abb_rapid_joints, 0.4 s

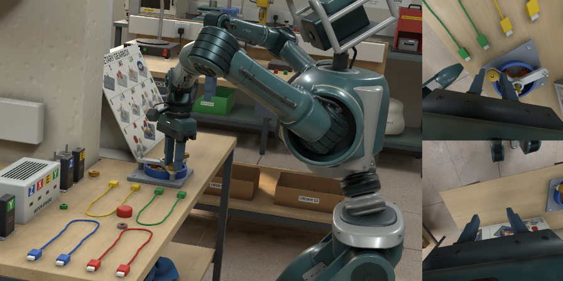R joints 120 56 -96 113 -68 101 -123, 386 -237 173, 0 0 -100, -1 100 0, 60. L joints 126 30 -125 113 -65 66 114, 399 117 59, 0 0 -100, 72 -70 0, 33. Torso joints 311. Base. Camera 38 1747 574, 16 -95 -26, -98 -19 9
T_ROB_R: MoveAbsJ [119.5,56.4,-95.7,113.1,-67.6,100.7,-122.5], vmax, fine, tool0;
T_ROB_R: g_MoveTo 59.8;
T_ROB_L: MoveAbsJ [126.3,29.5,-124.7,113.2,-65.1,66.4,114.4], vmax, fine, tool0;
T_ROB_L: g_MoveTo 33.2;
Set_torso [310.7];
Set_base [0.0,0.0,0.0];

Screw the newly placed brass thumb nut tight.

T_ROB_L: MoveAbsJ [128.2,28.3,-127.1,113.2,-63.3,64.5,135.1], vmax, fine, tool0;
Set_base [-0.2,-0.1,0.0];
